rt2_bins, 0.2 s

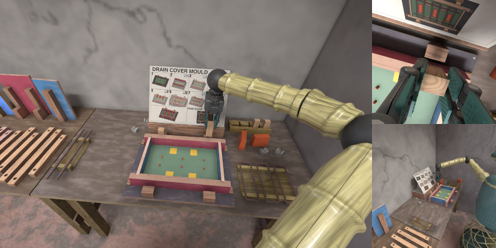R 757 -330 932, 0 0 -100, -7 -100 0, 30. Base. Camera 117 -200 1492, 75 -1 -67, 1 -100 3

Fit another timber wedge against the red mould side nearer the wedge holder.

0 128 128 115 128 127 128 212 128 128 128
